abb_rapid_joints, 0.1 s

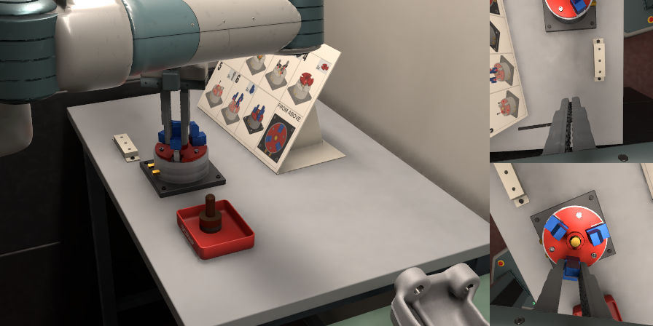R joints 85 1 -102 97 -97 78 -131, 492 117 115, 0 0 -100, 74 -67 0, 23. L joints 102 58 -107 106 94 -81 129, 576 368 225, 0 -1 -100, -99 14 0, 4. Torso joints 836. Base. Camera -148 -961 735, 53 70 -48, 80 -60 1
T_ROB_R: MoveAbsJ [85.1,1.1,-102.3,97.1,-96.5,78.4,-130.6], vmax, fine, tool0;
T_ROB_R: g_MoveTo 22.5;
T_ROB_L: MoveAbsJ [102.0,58.3,-107.1,106.3,94.2,-81.4,128.9], vmax, fine, tool0;
T_ROB_L: g_MoveTo 4.3;
Set_torso [835.6];
Set_base [0.0,0.0,0.0];

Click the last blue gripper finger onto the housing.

T_ROB_R: MoveAbsJ [84.8,1.0,-102.5,97.0,-96.8,78.2,-130.5], vmax, fine, tool0;
T_ROB_R: g_MoveTo 0.0;
T_ROB_L: g_MoveTo 0.0;
